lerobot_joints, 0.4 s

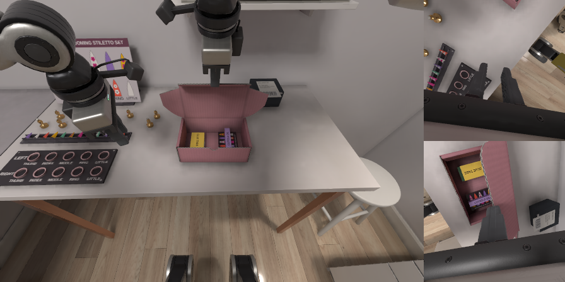R joints 111 16 -93 93 93 -87 -12, 466 -8 250, 29 0 -96, 96 -1 29, 0. L joints 119 57 -114 128 96 -79 -1, 368 207 172, 14 0 -99, -93 -35 -13, 24. Torso joints 382. Base. Head 0 50. Camera 116 0 450, 64 0 -77, 0 -100 0
{"right_j1.pos": 110.6, "right_j2.pos": 15.9, "right_j3.pos": -93.4, "right_j4.pos": 93.2, "right_j5.pos": 93.5, "right_j6.pos": -87.2, "right_j7.pos": -12.4, "right_grip.pos": 0, "left_j1.pos": 119.4, "left_j2.pos": 56.7, "left_j3.pos": -113.9, "left_j4.pos": 127.7, "left_j5.pos": 95.8, "left_j6.pos": -78.6, "left_j7.pos": -1.5, "left_grip.pos": 22, "t1.pos": 381.5, "forward.pos": 0.0, "left.pos": 0.0, "turn_left.pos": 0.0, "pan.pos": -0.1, "tilt.pos": 50.1}

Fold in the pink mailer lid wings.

{"right_j1.pos": 108.3, "right_j2.pos": 17.0, "right_j3.pos": -101.5, "right_j4.pos": 107.6, "right_j5.pos": 76.3, "right_j6.pos": -79.3, "right_j7.pos": 3.2, "right_grip.pos": 0, "left_j1.pos": 119.3, "left_j2.pos": 56.7, "left_j3.pos": -114.0, "left_j4.pos": 127.6, "left_j5.pos": 95.7, "left_j6.pos": -78.6, "left_j7.pos": -1.4, "left_grip.pos": 22, "t1.pos": 382.5, "forward.pos": 0.2, "left.pos": 0.0, "turn_left.pos": 0.0, "pan.pos": -0.1, "tilt.pos": 50.0}
